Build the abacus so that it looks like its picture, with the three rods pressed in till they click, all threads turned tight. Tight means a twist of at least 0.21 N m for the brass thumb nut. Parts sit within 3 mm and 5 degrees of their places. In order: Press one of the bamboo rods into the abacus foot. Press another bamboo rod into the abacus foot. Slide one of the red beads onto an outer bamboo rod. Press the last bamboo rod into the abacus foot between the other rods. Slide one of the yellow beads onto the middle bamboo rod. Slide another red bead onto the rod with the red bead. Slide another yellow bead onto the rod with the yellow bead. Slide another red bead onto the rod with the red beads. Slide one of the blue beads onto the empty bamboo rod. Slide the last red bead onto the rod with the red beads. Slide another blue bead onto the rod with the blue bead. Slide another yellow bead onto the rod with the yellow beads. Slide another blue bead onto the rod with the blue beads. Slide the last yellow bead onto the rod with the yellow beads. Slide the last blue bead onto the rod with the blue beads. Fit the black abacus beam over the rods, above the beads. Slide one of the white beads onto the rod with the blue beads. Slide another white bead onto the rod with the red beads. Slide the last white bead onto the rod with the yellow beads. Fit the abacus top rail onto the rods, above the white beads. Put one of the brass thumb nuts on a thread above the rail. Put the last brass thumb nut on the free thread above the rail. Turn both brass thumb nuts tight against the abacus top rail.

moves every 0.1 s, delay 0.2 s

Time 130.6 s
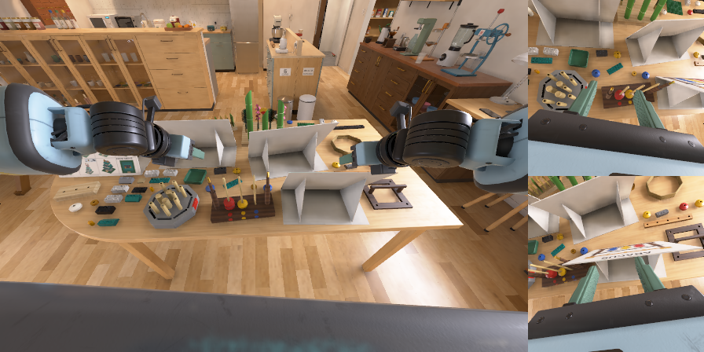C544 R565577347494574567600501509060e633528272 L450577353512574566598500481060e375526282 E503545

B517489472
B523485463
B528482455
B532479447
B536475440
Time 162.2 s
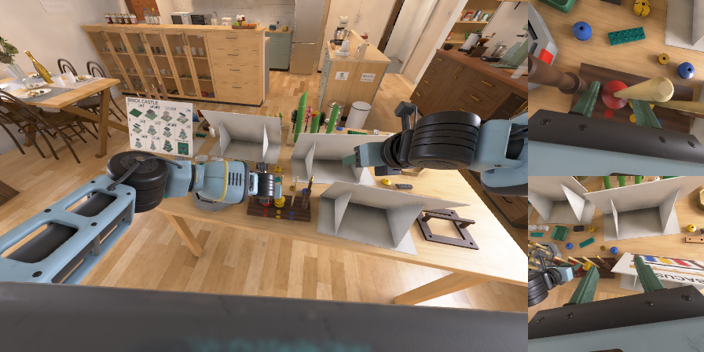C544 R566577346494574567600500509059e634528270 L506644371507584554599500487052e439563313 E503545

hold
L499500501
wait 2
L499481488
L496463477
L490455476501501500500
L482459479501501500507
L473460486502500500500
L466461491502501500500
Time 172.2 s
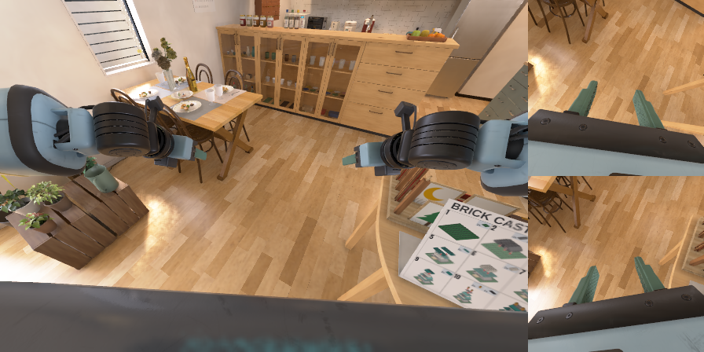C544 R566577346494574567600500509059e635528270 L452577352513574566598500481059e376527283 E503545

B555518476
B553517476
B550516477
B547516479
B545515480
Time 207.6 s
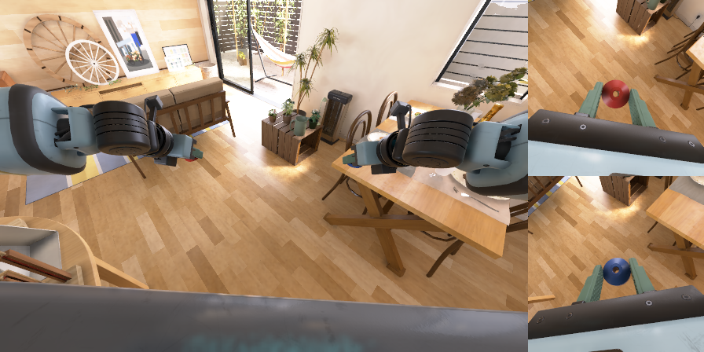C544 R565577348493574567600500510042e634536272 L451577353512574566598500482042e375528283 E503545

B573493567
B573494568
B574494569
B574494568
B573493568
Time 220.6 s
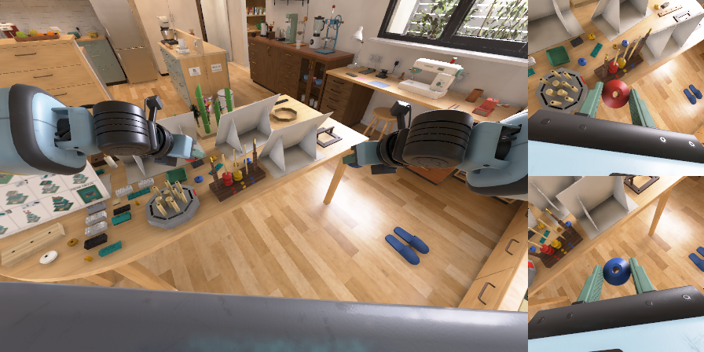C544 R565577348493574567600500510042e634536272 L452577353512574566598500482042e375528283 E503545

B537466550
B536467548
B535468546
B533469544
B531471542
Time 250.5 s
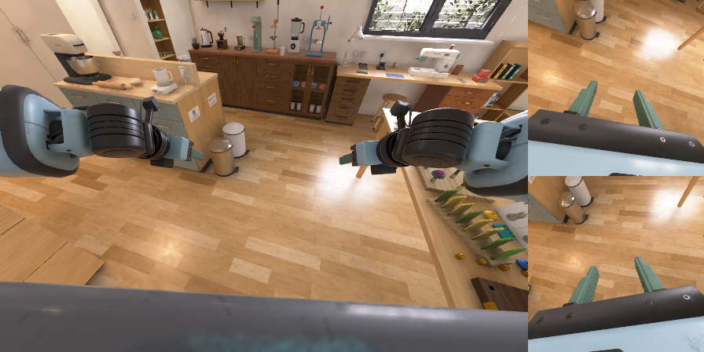C544 R564577347494575566600501509059e632538272 L450577352512574566598500481059e372526276 E503545

B565466451
B566466451
B566466451
B566466451
B565467451
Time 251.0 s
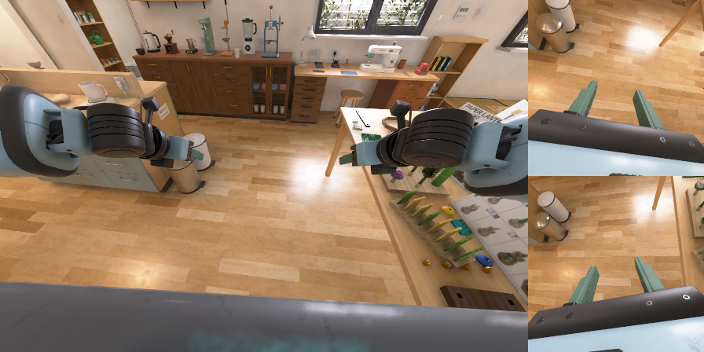C544 R564577347493575566600501509059e632538271 L450577352512574566598500481059e372526275 E503545

B564467452
B563467453
B561468454
B558471457
B555472459
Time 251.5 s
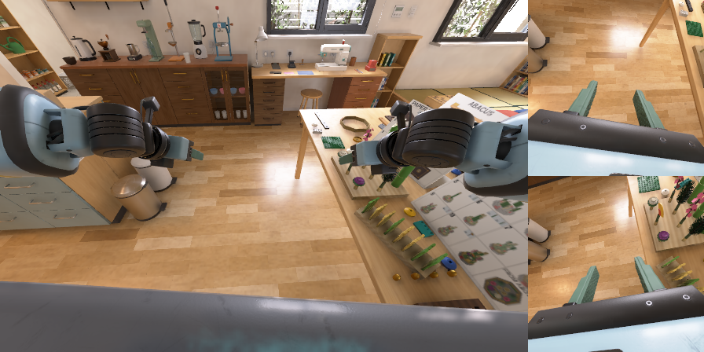C544 R564577347493575566600501509059e632538271 L450577352512574566598500481059e372526276 E503545

B553474461
B548476464
B545478467
B540480470
B535483474
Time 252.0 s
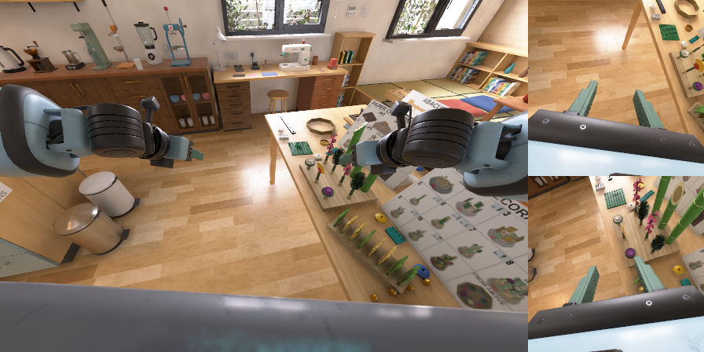C544 R564577347493575566600501509059e632538271 L450577352512574566598500481059e372526277 E503545

B531485477
B526488481
B520490485
B514493490
B509496494
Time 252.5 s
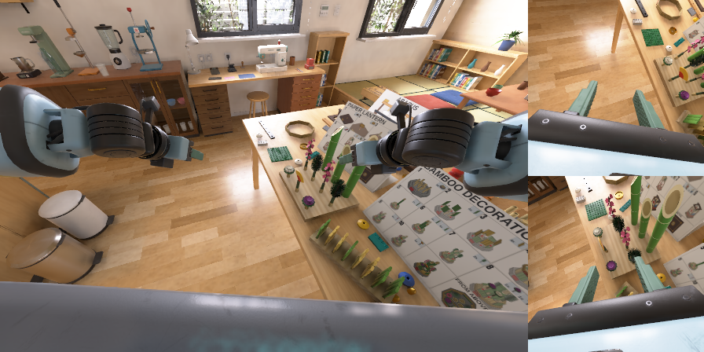C544 R564577347493575566600501509059e633538272 L450577352512574566598500481059e373526279 E503545

hold
hold
hold
hold
hold
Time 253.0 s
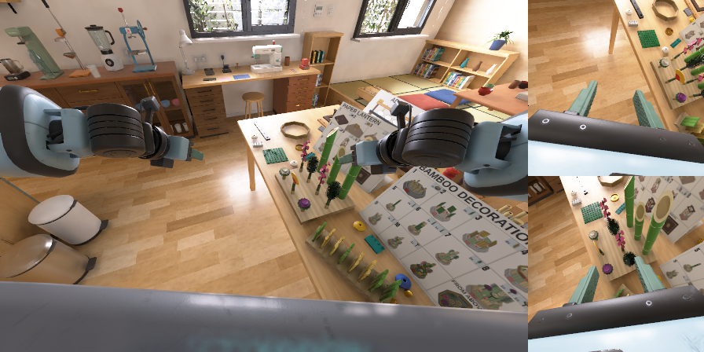C544 R564577347493575566600501509059e635538273 L450577352512574566598500481059e375526281 E503545

hold
hold
hold
R510507500498512502500
R520514501495523505500
R524517501494527506500
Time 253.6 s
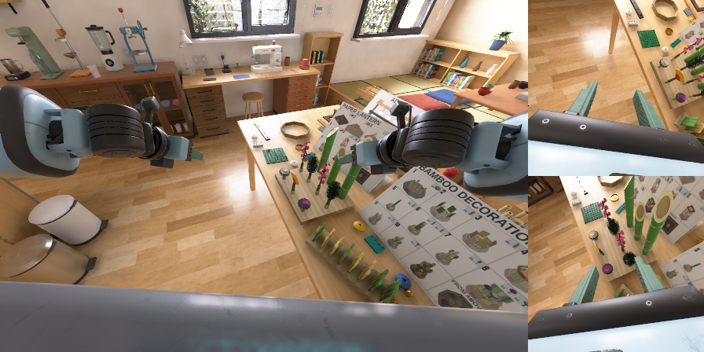C544 R564577347493575566600501509059e634538273 L450577352512574566598500481059e374526281 E503545

R524516501494528506500
R524516500494528506500
R524516499494528506500
R523516499494528506500
R522516499494528506500e496502506
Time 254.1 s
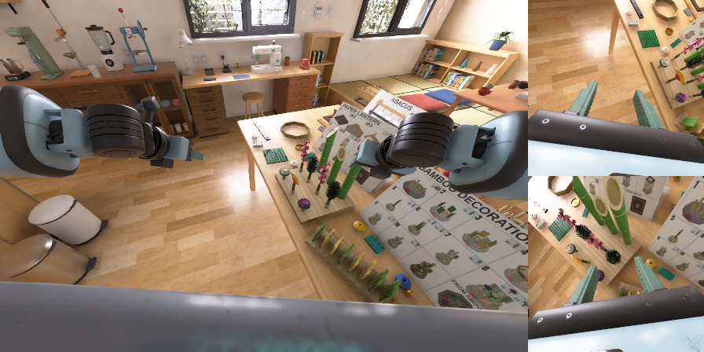C544 R576585347515582556592509462059e633540275 L450577352512574566598500481059e374526281 E503545

R522516499494527506500
R522516499494527505500
R522516498494528506500
R521517498494527506500
R520518499494527506500
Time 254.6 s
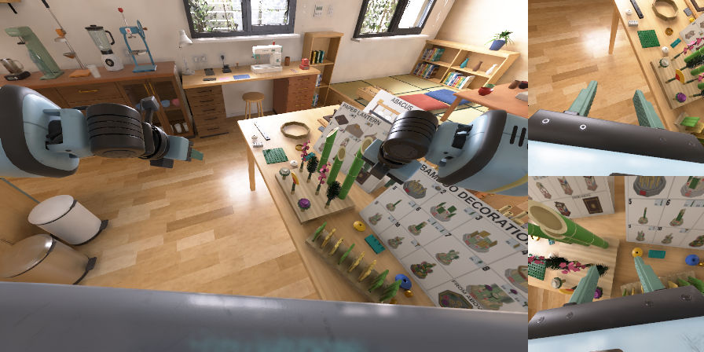C544 R589594346529589534559511420059e631543278 L450577352512574566598500481059e374526281 E503545

R518520499494527506500
R514526498494523505500
R511533498495519504500e495511504
R507542499497513502500e495514504
R503547500499508501500e495518504
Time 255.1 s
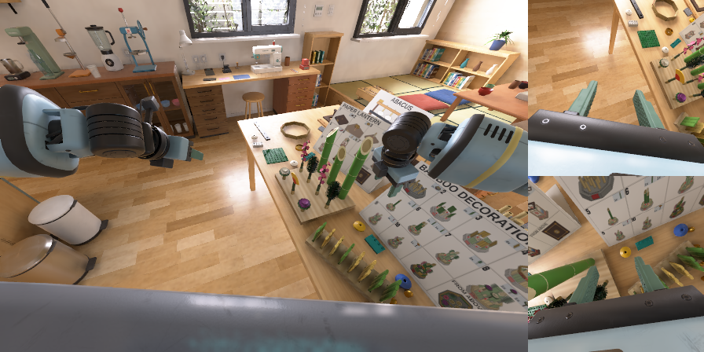C544 R599605346530595509513505401059e629548280 L450577352512574566598500481059e374526281 E503545

R501553499499506501500e493522504
R500554499499507502500e491523504
R499555499499507502500e489524505
R499553498499506501500e488524506
R500532500
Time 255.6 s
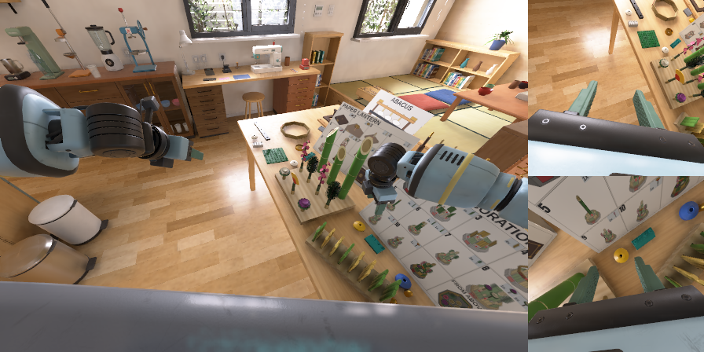C544 R601630345527596499494501400059e625558283 L450577352512574566598500481059e374526281 E503545

R500510500
hold
hold
R499521499500500501493
R499542498
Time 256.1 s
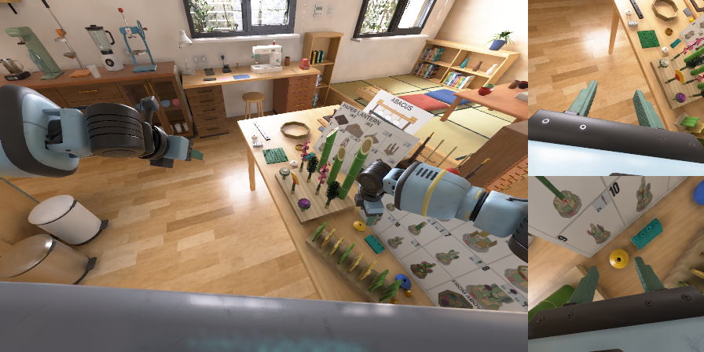C544 R601645345526596497489500401059e621564284 L450577352512574566598500481059e374526281 E503545

R501547497
R503536499500500500500
R502521499
hold
R501500500
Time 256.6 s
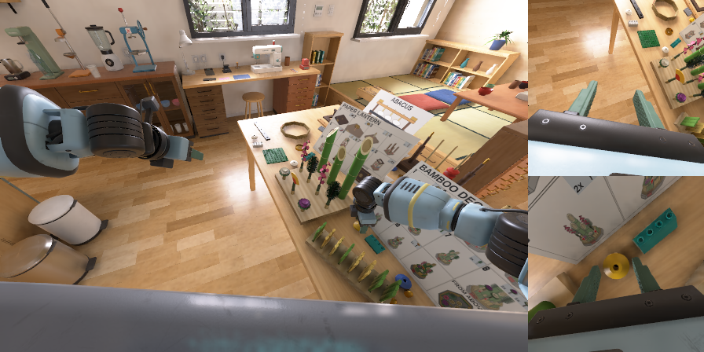C544 R601662344525597497488500401052e617573285 L450577352512574566598500481059e374526281 E503545

R501499500500500500460
R500500500500500500460
R500500500500500500460
R500500500500500500490
R500500500500500500490
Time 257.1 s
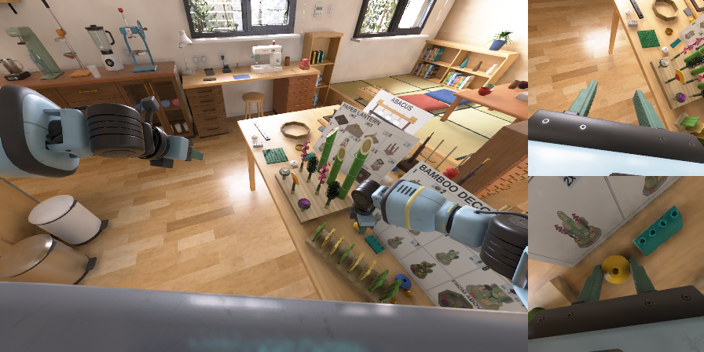C544 R601664344525597497489500401042e616574285 L450577352512574566598500481059e374526281 E503545

R500500500500500500490
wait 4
R501478500
R501456500501498500500e516475496
R502448502502490498500e519470494
R502451502503481496500
R501453502505476495500
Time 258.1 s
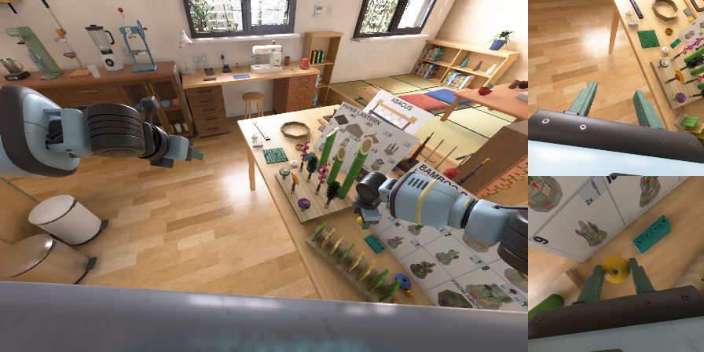C544 R601652344526597499492501400042e620569284 L450577352512574566598500481059e374526282 E503545

R501451505506475494500
R501452504506475494500
R500453503506474494500
R499453503505474494500
R497454503505474494500e513479484
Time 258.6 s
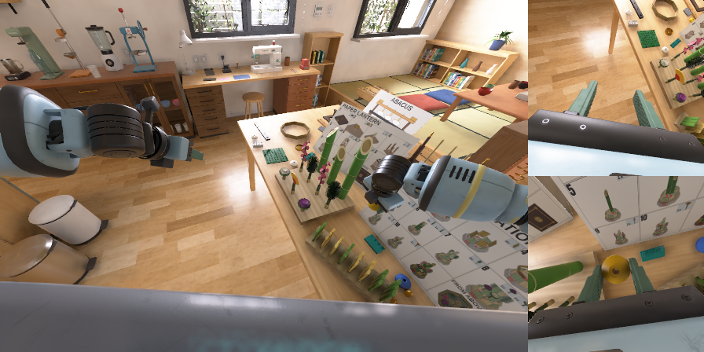C544 R602626346531593521536509407042e630556277 L450577352512574566598500481059e374526281 E503545

R492455503506474494500e511480485
R486459502506475494500
R478463502506475494500
R472465502506474495500
R466468501505474495500
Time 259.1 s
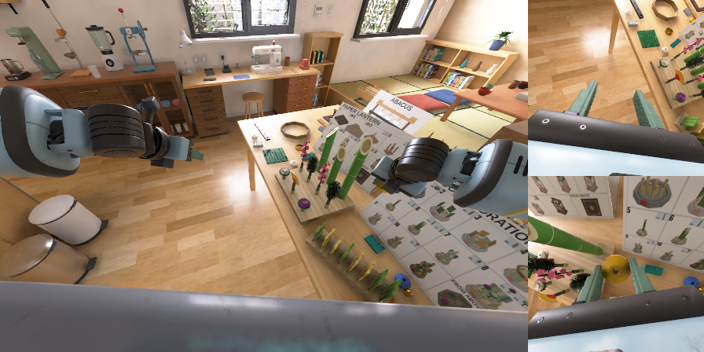C544 R597602347525586545577511437042e637546269 L450577352512574566598500481059e374526282 E503545

R462470500505474494500
R459471500506474494500
R459471500506474495500
R459472499506474495500e495488507
R461474499505476495500
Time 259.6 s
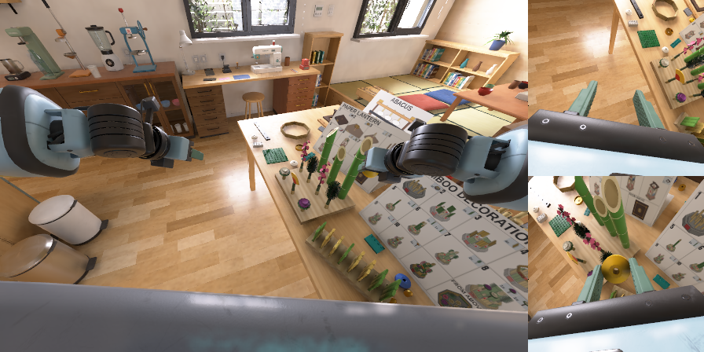C544 R580587347509579561597506476042e637541269 L450577352512574566598500481059e374526282 E503545

R476484499503485497500
R491494500
hold
R501500500500500500500
hold
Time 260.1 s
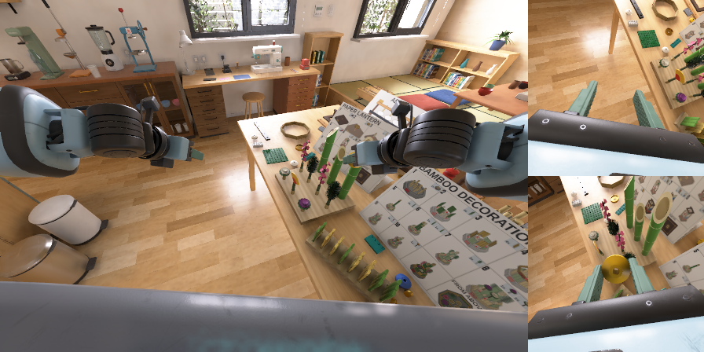C544 R565577347493574567600500509042e635537272 L450577352512574566598500481059e374526281 E503545

hold
B500500496
B500499489
B499499481
B499499473
B499498465
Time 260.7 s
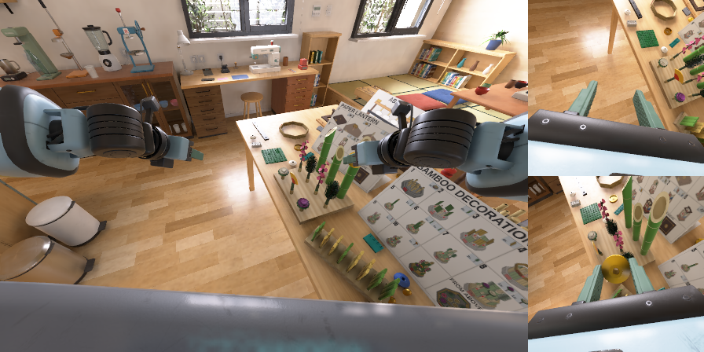C544 R565577347494574567600500509042e635537272 L450577352512574566598500481059e375526281 E503545

B499498458
B499498451
B499497445
B499497439
B499497434
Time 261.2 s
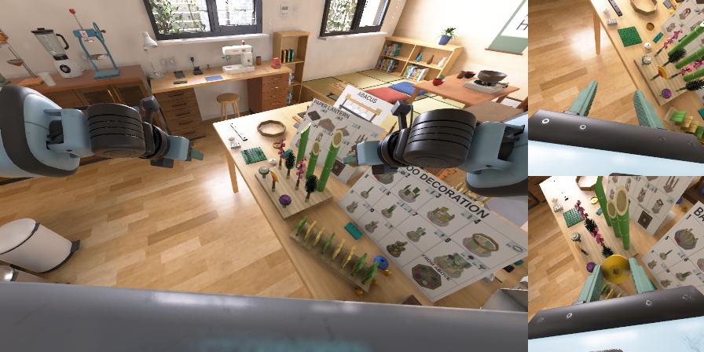C544 R565577347494574567600500509042e635537272 L450577352512574566598500481059e374526281 E503545

B498496429
B498496424
B498496422
B498496419
B498496417
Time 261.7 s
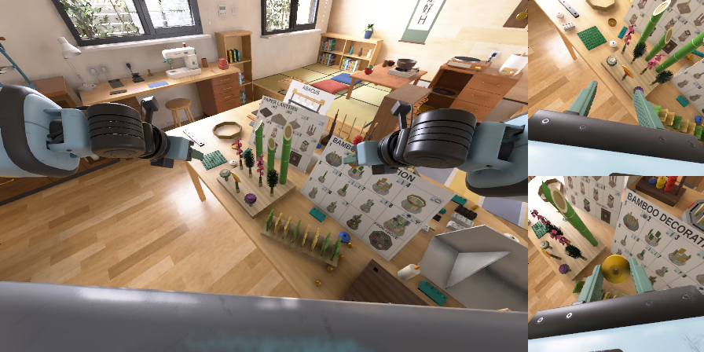C544 R565577347494574567600500509042e636537268 L450577352512574566598500481059e376526285 E503545

B498496416
B498496416
B498496417
B498496418
B498496420
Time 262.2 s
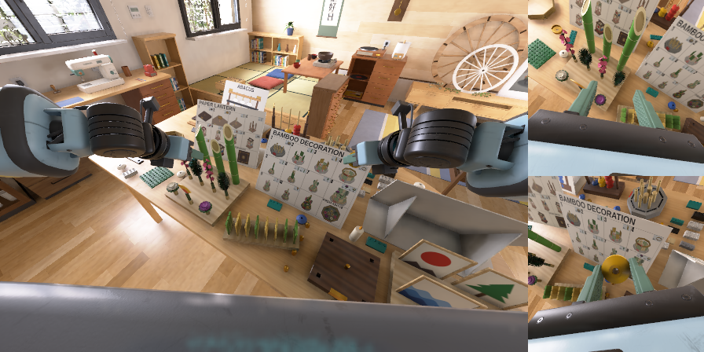C544 R565577347493574567600500510042e635537272 L450577352512574566598500481059e374526281 E503545

B498496422
B498496426
B498497431
B499497436
B499497442
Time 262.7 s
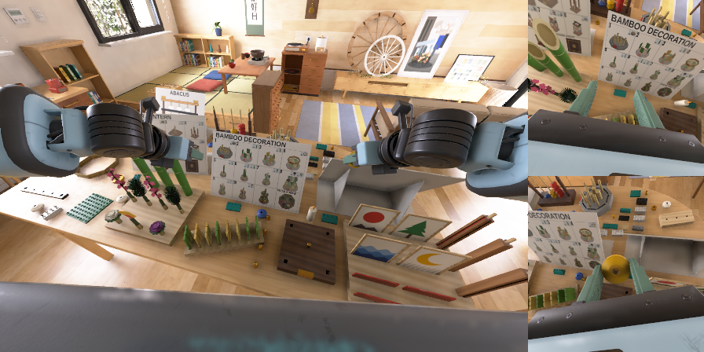C544 R565577347493574567600500510042e635537272 L450577352512574566598500481059e374526281 E503545

B499497447
B499498454
B499498461
B499498468
B499499476
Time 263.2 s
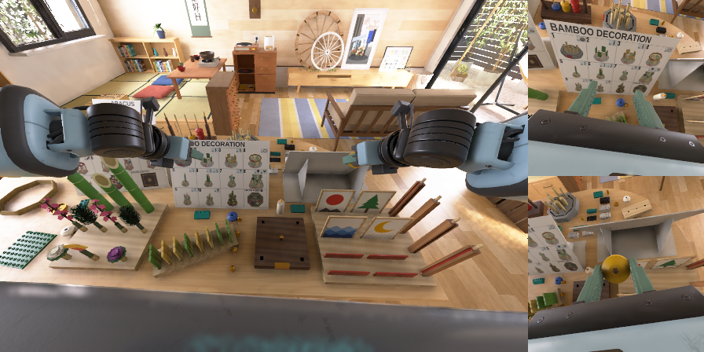C544 R565577347493574567600500510042e635537270 L450577352512574566598500481059e375526283 E503545

B500500484
B500500492
hold
hold
hold
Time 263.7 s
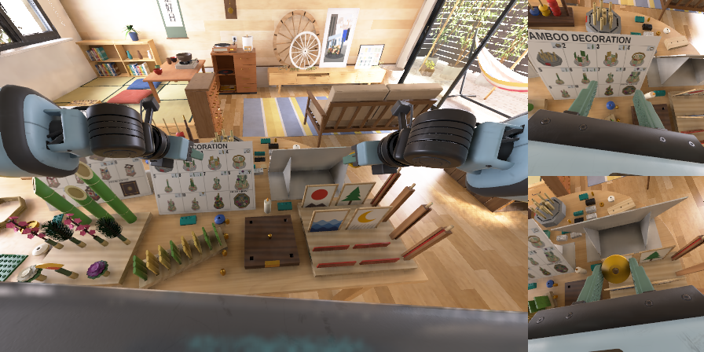C544 R565577347493574567600500510042e635537272 L450577352512574566598500481059e374526281 E503545

hold
L500501500499498499500
L500508500497488493500
L500516501494477487500
L501521501493471484500
